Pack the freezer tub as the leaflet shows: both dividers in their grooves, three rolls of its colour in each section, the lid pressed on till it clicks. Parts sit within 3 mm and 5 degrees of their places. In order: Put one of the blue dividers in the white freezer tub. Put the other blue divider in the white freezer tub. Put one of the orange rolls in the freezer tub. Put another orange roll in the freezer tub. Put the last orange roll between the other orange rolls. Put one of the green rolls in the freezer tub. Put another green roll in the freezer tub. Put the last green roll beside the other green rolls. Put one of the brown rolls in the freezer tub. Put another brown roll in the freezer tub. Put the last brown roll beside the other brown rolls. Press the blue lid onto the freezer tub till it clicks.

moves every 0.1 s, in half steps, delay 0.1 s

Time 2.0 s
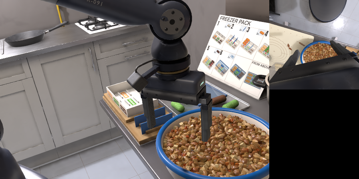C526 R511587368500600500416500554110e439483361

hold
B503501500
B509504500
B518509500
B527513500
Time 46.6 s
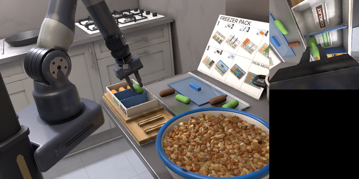C526 R485631519524597510412526460029e453493492

R499532498
R497522499500500500510
R499510498500500500503
R500502500
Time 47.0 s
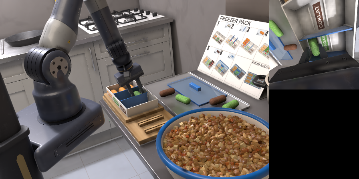C526 R484638519524597510412526461039e458499498

hold
hold
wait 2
R496480495
R493458494
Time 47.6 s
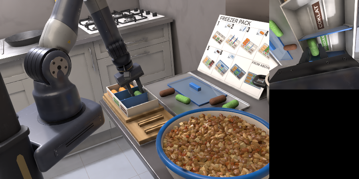C526 R485638519524597510412526461032e458499498

R506448493499498503500
R525450493497496503511
R554470490495492508500
R581492489493488511500
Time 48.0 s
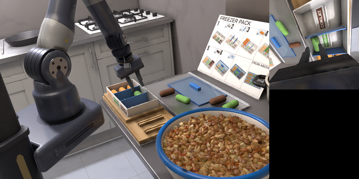C526 R486628517523597510412524460034e453492489

R600504488492486514500
R612506486490484514500
R614506485490482514500
R613506483490484514500
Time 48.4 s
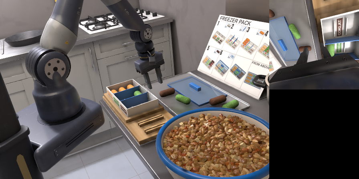C526 R510627514510599505415511448043e469499485

R599512484492486514500
R567526490495490508500
R541536495498494505500
R518538497
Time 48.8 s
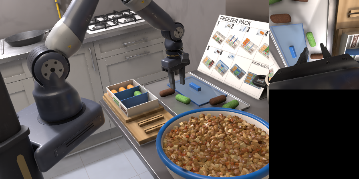C526 R528631511501600500419501441043e480507485

R506532498
R501516497499500498500
hold
hold
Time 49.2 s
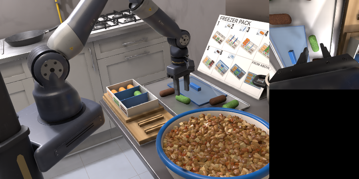C526 R531637511500600500420500440043e484512487

R498498501
hold
R498498501
hold
hold
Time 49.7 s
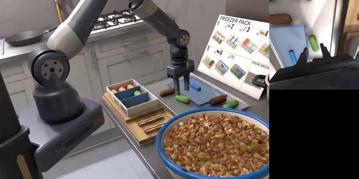C526 R531637511500600500420500440043e484512487

R497514499
R497530499
R497534499500498500500
R498528501
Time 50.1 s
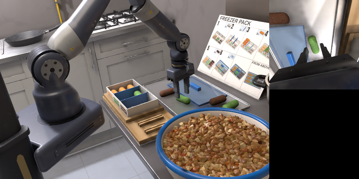C526 R531642511500600500420500440043e486514488

R498514501
R499504498
hold
R499498498500500500477
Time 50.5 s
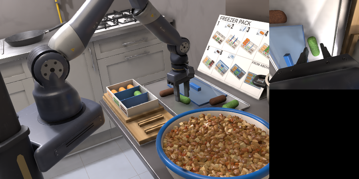C526 R531645511500600500421500439043e487517489

hold
hold
hold
hold
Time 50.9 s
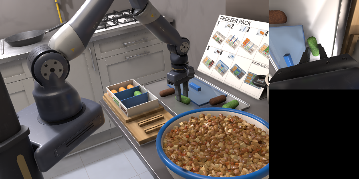C526 R531645511500600500421500439029e487517489

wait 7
R499476498
R499452498
R495430498
R489420498501502502500
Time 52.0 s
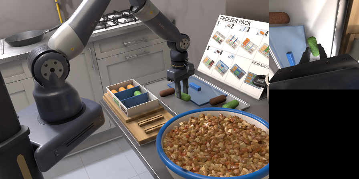C526 R531640511500600500421500439029e485513487

R461424499498504505500
R431440498496506508500
R401466498493510511500
R382488497492512514500
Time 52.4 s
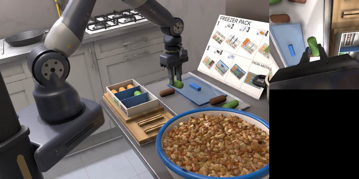C526 R522624511497600499419497441029e475502484

R371498497492514514500
R373498496492514514500
R373498496492514514500
R375500497492512514500
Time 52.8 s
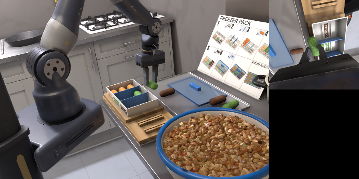C526 R496622511488599494414486450029e464495485

R388500497492512514500
R408500498493510511500
R442510498496506508500
R470518499
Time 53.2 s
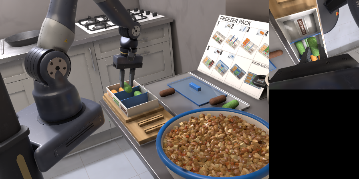C526 R472623511479597490412476459029e455492488

R489514500499502503500
hold
hold
hold
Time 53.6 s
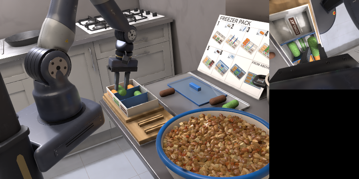C526 R468625511476597489412474461029e455493490

hold
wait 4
R500522500500498500500
R500542500
R500548500
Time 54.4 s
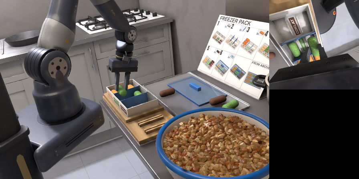C526 R468627511477597489412474460029e456494491

R499542498
R499532498
R499520498502500499510
R499510498500500500503
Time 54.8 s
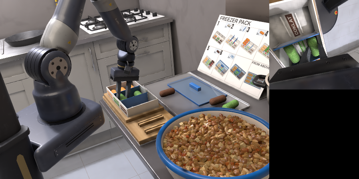C526 R468636511476597489412474460029e462500497

R499502498500500500500
R500500500
hold
hold
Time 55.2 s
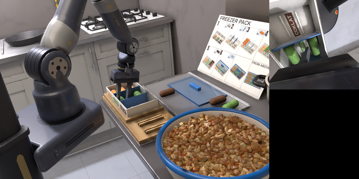C526 R468638512477597489412474460032e463501498

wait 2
R504476500
R513454501
R533446496499510498500
R558452489496520495511
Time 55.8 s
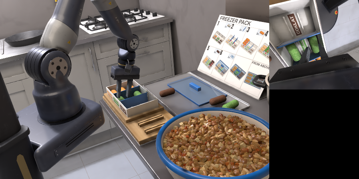C526 R469633512477597489412474460032e460498495

R593472480494534489500
R622494472493548488500
R633504467495552487500
R637504468494552485500
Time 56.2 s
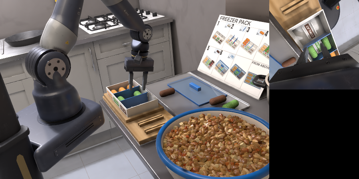C526 R488626508480598491404479484043e465497487

R637504468494554485500
R636504469495554487500
R636504469498554488500
R637504468500554487500
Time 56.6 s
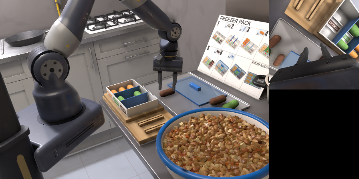C526 R518627500487599494404489525043e478503481

R636504469500554487500
R637502468500554487500
R637502468500554487500
R628506471502550489500
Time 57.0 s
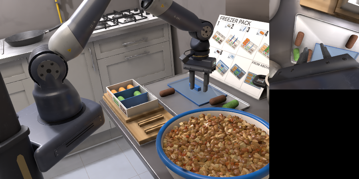C526 R549628493493600498421496562043e491514475

R602518477503540490500
R571530484502528493500
R538540494500516496500
R515542499
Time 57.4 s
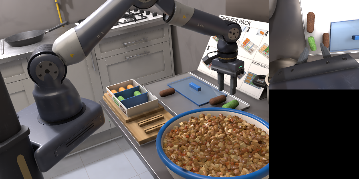C526 R571631487499600500444500583043e501529471

R502526499
hold
R498498501502502499500
R498498501
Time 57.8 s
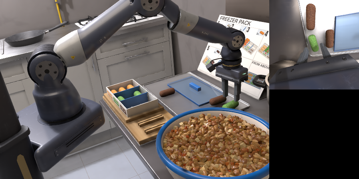C526 R574637486500600500446500584043e503534472

R498498501500500500500
hold
R497502499
R497516499
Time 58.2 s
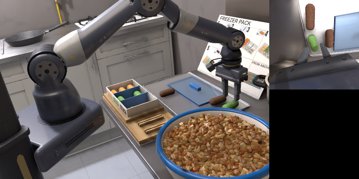C526 R574637487500600500447500585043e503534472

R497528497
R497532499
R499526498
R499516498
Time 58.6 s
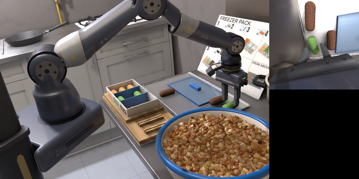C526 R573642486500600500447500585043e505537472

hold
hold
R497498499500500500477
hold
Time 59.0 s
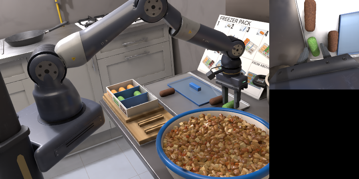C526 R573645486500600500447500585043e505538472

hold
R498498501
hold
hold
